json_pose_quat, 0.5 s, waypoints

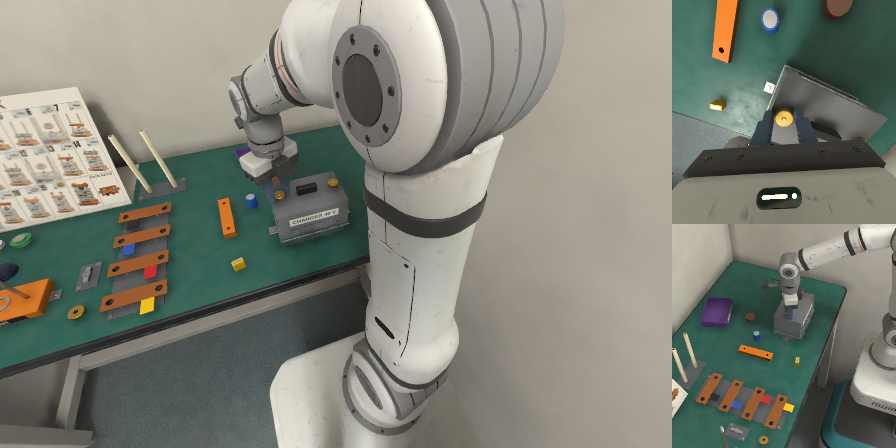R 467 95 122, 0 -1 -100, 47 -88 1, 31. Camera -4 124 555, 60 -22 -77, -34 -94 0
{"arm": {"position": [0.467, 0.095, 0.122], "rotation": [0.003, 0.970, 0.244, 0.001], "gripper": 0.031}}

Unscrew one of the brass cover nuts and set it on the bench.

{"arm": {"position": [0.467, 0.096, 0.123], "rotation": [0.002, 0.670, 0.742, 0.002], "gripper": 0.000}}
